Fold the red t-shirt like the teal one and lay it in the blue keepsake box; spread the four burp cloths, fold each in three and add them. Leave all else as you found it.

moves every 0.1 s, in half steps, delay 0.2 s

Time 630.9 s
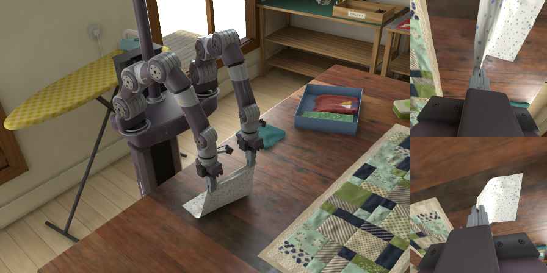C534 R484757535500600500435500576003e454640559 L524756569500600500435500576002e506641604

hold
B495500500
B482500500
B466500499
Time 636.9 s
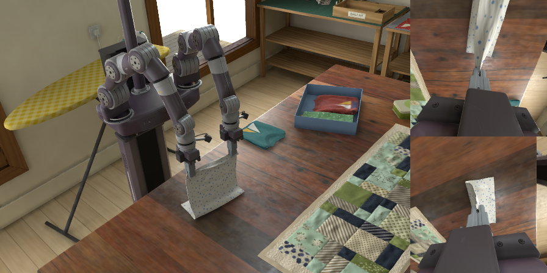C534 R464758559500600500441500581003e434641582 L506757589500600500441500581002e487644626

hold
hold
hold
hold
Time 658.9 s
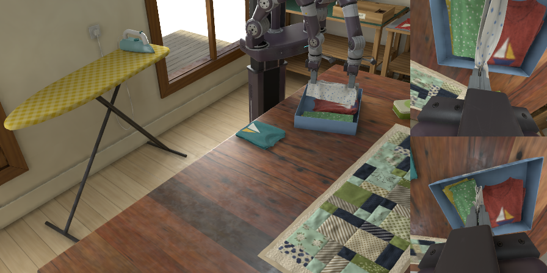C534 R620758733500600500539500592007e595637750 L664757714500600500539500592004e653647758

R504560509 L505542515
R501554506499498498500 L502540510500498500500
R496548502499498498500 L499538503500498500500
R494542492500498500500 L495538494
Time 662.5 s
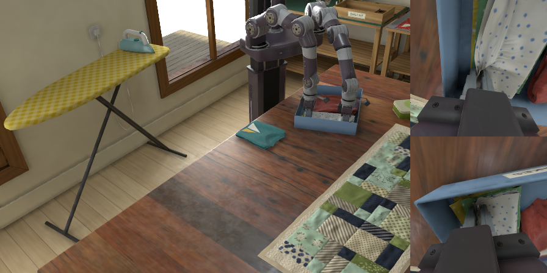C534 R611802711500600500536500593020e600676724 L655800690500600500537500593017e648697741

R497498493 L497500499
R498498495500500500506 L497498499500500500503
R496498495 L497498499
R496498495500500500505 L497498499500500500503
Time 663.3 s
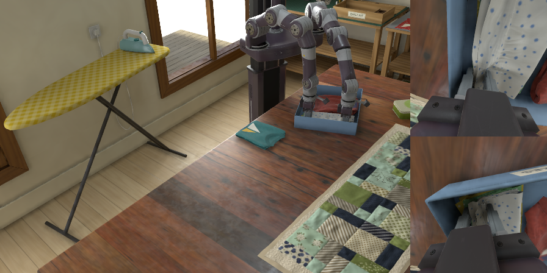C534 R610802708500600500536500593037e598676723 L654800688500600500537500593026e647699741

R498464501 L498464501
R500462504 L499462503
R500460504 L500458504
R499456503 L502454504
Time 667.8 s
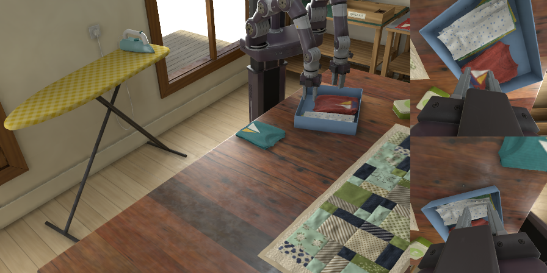C534 R607760694500600500406500535037e584645728 L649758724500600500446500584035e644642762

R498496490500464500500 L496492530500478500500
R498496490500464500500 L496494530502478499500
R496496491498462501500 L494494531502478499500
R496496491499462503500 L496494530500478500500
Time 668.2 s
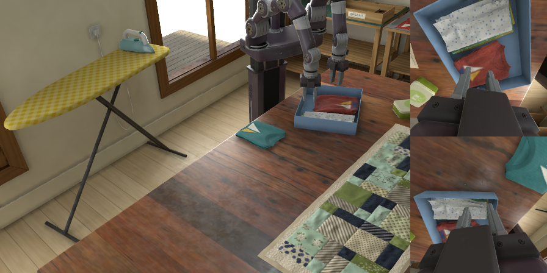C534 R606759691501600500400501509037e584646727 L648757730500600499433501574035e644639765

R496496491501464502500 L496494530500478500500
R498498490500464500500 L497494532501478502500
R497498488500464500500 L496496530501480502500
R497498488500464500500 L496496530500478500500
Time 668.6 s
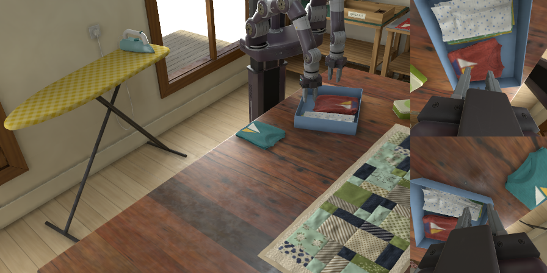C534 R606759688500600500402500481037e583647726 L647756736500600500422500563035e643637768

R498496490498462501500 L496496530500478500500
R496496491498462501500 L494494531500478500500
R496496491500462500500 L494496531500478500500
R496498491500464500500 L496496530500478500500
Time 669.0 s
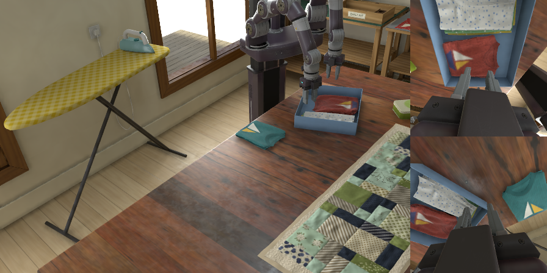C534 R605759686500600500409500459037e583647725 L646756741500600500414500551035e643635771

R497498488500464500500 L496498530503478501500
R498500490500466500500 L497498528500480500500
R498500495500478500500 L498500521500488500500
L498498510
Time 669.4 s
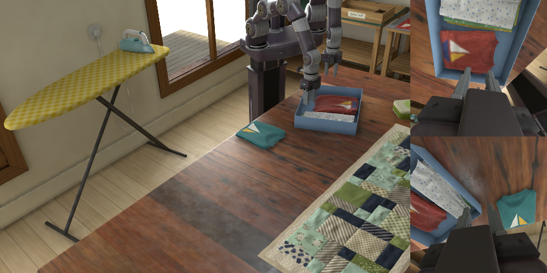C534 R605759683500600500426500433037e582649723 L645755748500600500406500535035e642633774

hold
hold
hold
hold
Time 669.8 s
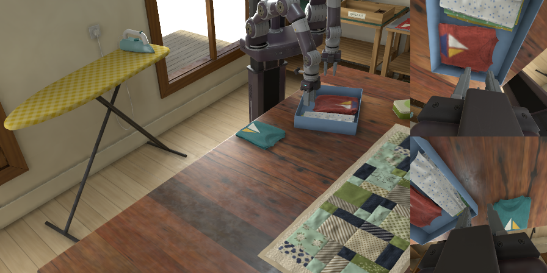C534 R604759682500600500430500428037e582649723 L645755749500600500405500531035e642633774

L500500500
hold
hold
L501498502
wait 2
B500499500
B501496500
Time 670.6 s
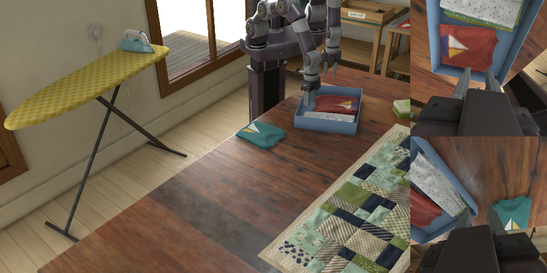C534 R604759683500600500430500429037e582649723 L645755749500600500405500532035e643633774

B503492500
B505488500
B507484501
B508480501
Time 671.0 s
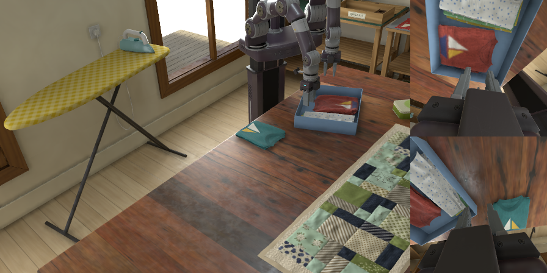C534 R603759681500600500430500428037e580649721 L644755747500600500405500532035e640633772

B510476501
B511472500
B513468501
B514464501
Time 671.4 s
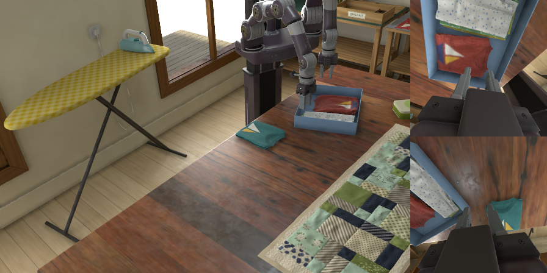C534 R596759673500600500430500428037e573649713 L636755740500600500405500531035e633633764

B516461501
B517457501
R498498501 B518454501
B520450501
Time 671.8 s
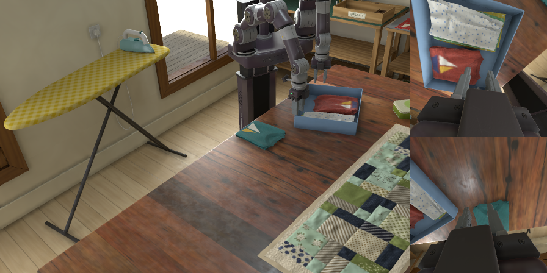C534 R586759662500600500430500428037e565649704 L626755729500600500405500531035e625633755

B521448501
B522445502
B523443502
B525439502
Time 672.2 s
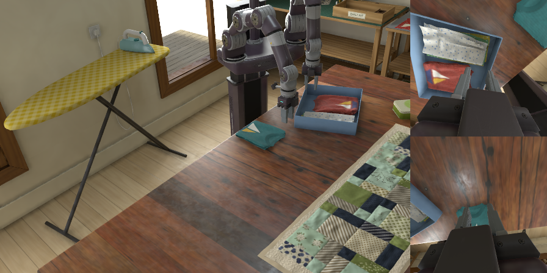C534 R568759643500600500431500428037e546649684 L609755710500600500405500531035e605633735

B525437501
B526435501
B526434501
B527432502
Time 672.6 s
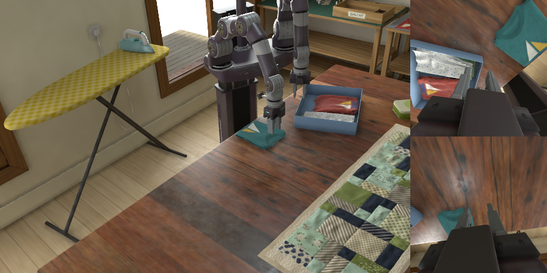C534 R550759623500600500431500428037e527649663 L590755690500600500405500530035e586633715

B528431502
B529429502
B529428502
B529428502
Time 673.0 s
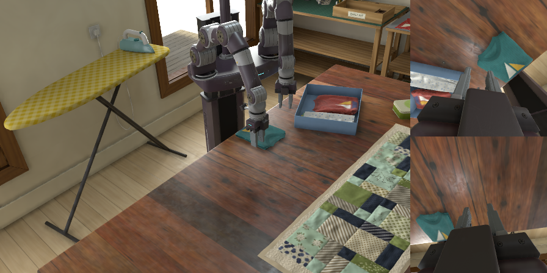C534 R529759600500600500431500427037e506649640 L569755667500600500405500530035e565633692

B529427502
B529428502
B529427502
B529428502
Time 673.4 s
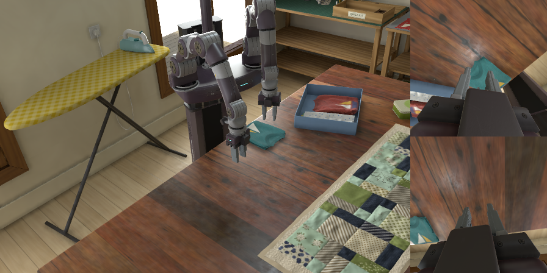C534 R507759576500600500432500427037e484649616 L547755643500600500404500529035e543633668

B529427502
B528429501
B528430501
B528431502
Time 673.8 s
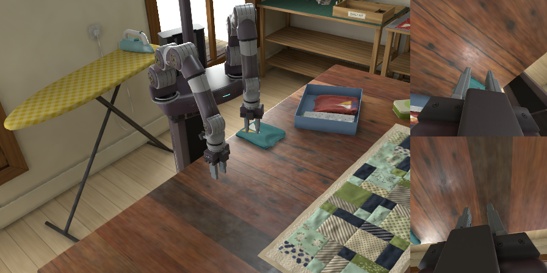C534 R486759551500600501432500426037e463649591 L525755619500600500404500529035e521633644

B527433502
B526434502
B526436502
B525438502
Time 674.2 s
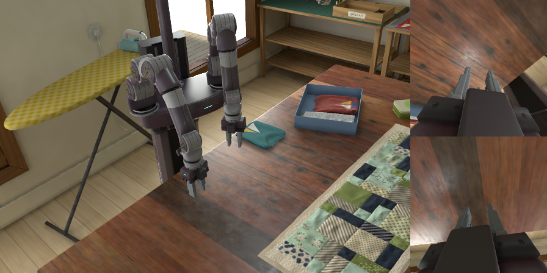C534 R466759529500600500433500426037e443649568 L505755597500600500404500528035e501633622

B524441501
B523443501
B522446501
B520449501
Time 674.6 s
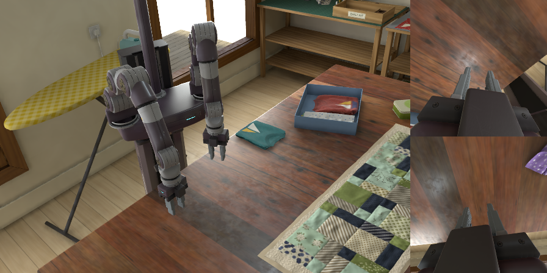C534 R449759508500600501433500426037e425649548 L487755576500600500404500528035e483633601

B519451501
B518454502
B517458501
B515462501
